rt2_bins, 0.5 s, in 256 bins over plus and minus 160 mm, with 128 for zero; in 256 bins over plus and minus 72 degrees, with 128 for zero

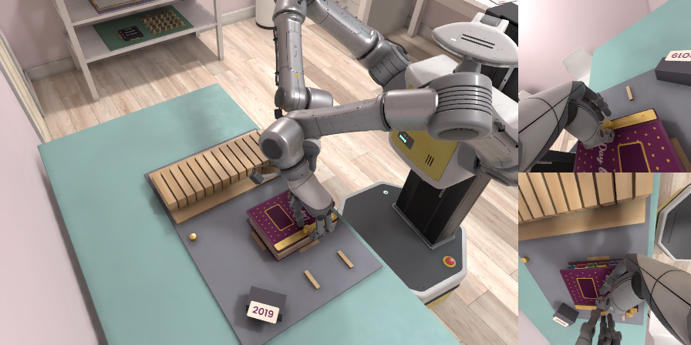R 579 28 85, 62 76 -18, -12 -14 -98, 0, tips 17 39 134, 17 63 135, 7 47 80, -11 43 71. L 591 124 69, 0 0 -100, 39 -92 0, 26, tips 15 -30 134, 26 -71 135, 6 -72 135, -11 -43 71. Base. Camera 935 540 853, -30 -59 -75, -89 45 1

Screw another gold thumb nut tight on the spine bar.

0 128 128 128 128 128 128 252 128 128 128 128 128 128 128 128 128 128 128 128 128 128 128 128 128 128 223 128 127 128 128 135 128 128 135 128 128 128 128 128 128 128
